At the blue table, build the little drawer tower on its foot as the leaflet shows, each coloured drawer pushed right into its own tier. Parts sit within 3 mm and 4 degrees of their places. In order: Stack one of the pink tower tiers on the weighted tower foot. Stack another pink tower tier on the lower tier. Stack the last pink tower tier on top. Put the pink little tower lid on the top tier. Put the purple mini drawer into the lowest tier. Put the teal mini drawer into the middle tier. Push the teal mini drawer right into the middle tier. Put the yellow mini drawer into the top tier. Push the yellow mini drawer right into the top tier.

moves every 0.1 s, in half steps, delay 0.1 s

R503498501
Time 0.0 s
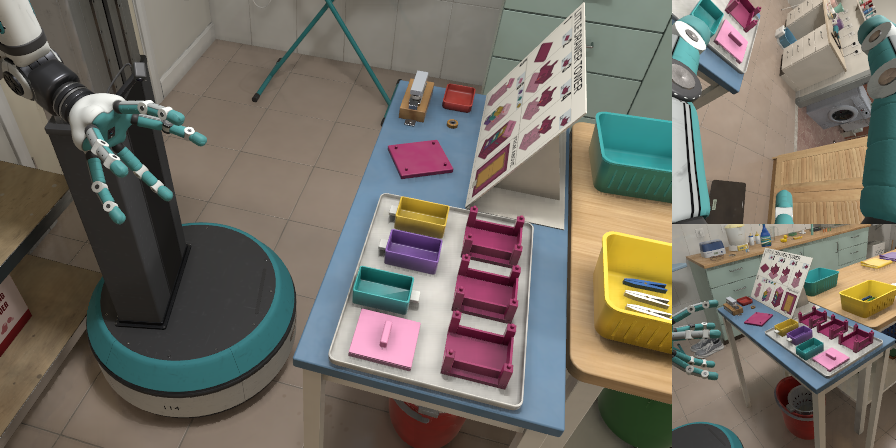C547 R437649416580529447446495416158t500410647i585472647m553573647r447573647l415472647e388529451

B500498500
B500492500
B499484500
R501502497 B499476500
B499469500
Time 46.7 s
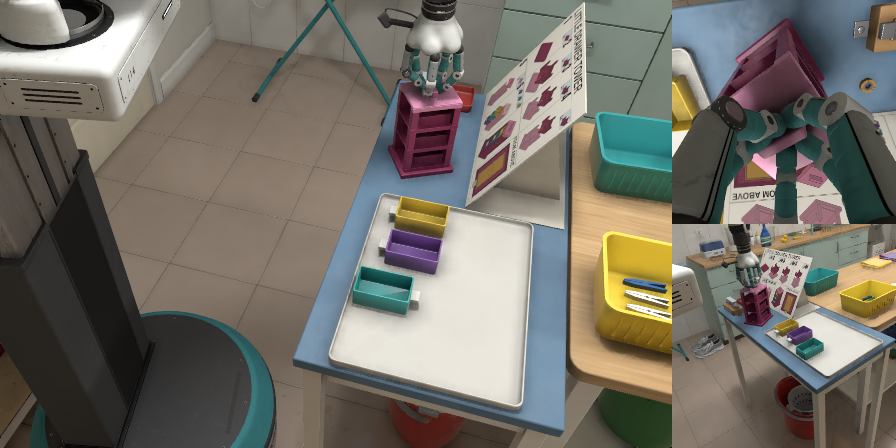C547 R548664500503600501597497524018t500488641i515491643m509518644r490517644l485491643e478532466

Ri505500500m503503500l495500500
Ri505500500m503503500
Rr498502500l499500500
R499494498i501499501m501501500l501500500
R499482498i499500500m500499500
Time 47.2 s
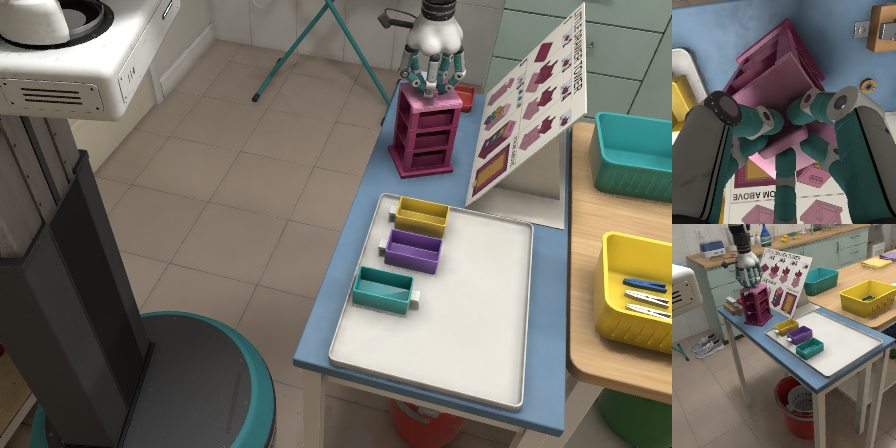C547 R548664500503600500597497524026t500485641i520491643m511521644r487520644l482490643e478532466

R499468496502500499500i498500500m499498500r501499500
R495462483509506494500m498498500r502497500
R495466465513512489500t500492505i506502503m505502503r496502503l494502504
R493476445519520482500t500493505i503503503m503500503r498500503l497503504
R491488424520526475500i501502503m502498502r500499502
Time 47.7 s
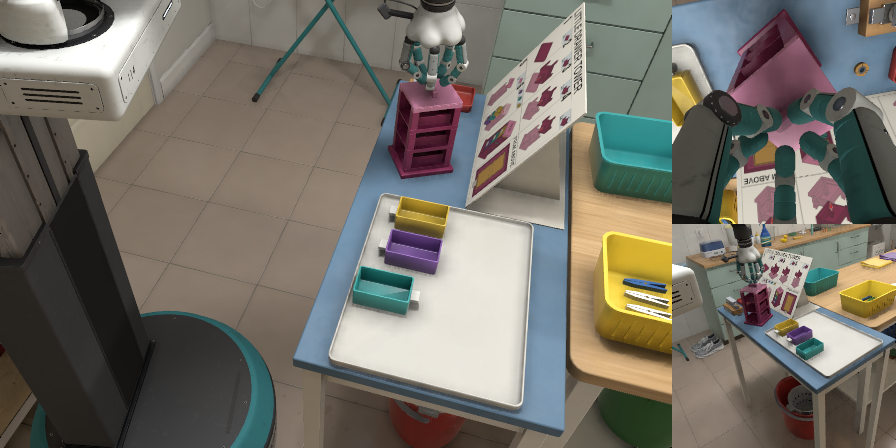C547 R548656493512599509598487514031t500479645i522492646m514520646r485521646l478492646e474521459

R486490405516530470500t500498501i501500500m500499500r500499500l500501500
R482490402510530472500t500504498i495502497m497495497r504495497l506502497
R485494429505522481500t500500501i499500500m499499500r501498500l500500499
R490498463501510491500t500499501i500500501l499500501
R493498481499504496500
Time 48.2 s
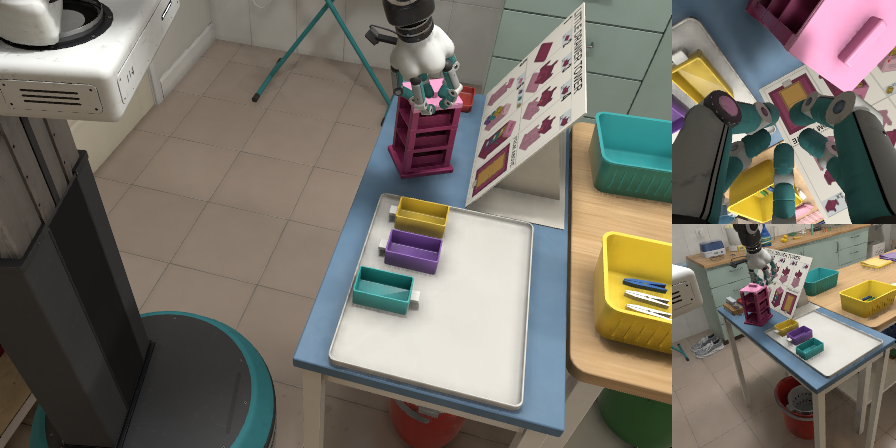C547 R545655473535593513594466491028t500478647i521493646m513518646r487518646l480494646e469512449

R493498481499504496500
R491498478500504494500
R493498477500504494500
R493498477499504496500
R492500480499504496500
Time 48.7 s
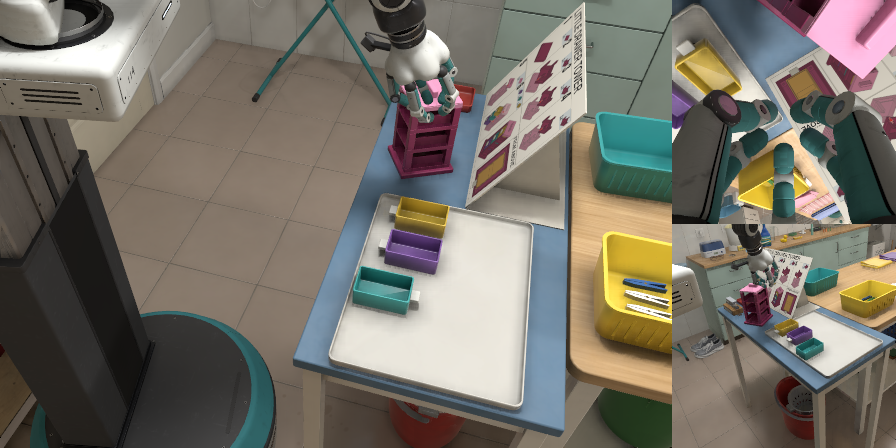C547 R544655468539592511592463488028t500478647i521493646m513518647r487518647l479493647e468511447

R493498481500504496500
R493498481500504496500
R493498477498504494500
R492498475498504494500
R493498477498504494500
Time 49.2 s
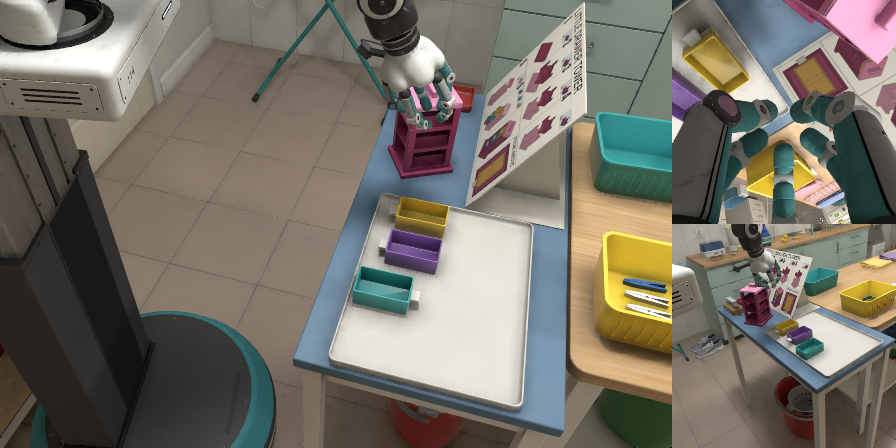C547 R543654463543590509590458485028t500478647i521493646m513518647r487518647l479493647e467509446

R486510458494510491500
R473534420490518487500
R466560404487522484500
R468584414486520486500
R470600436486514493500
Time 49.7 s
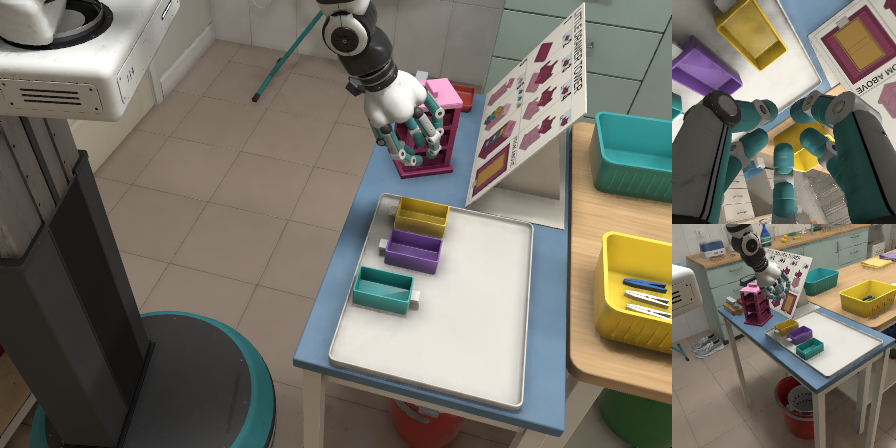C547 R537670442554584492581446476028t500478647i521493646m513518647r487518647l479493647e474517443

R472604457486508497500
R478588472489504500500
R483560485494502500500
R488530492
R494510496
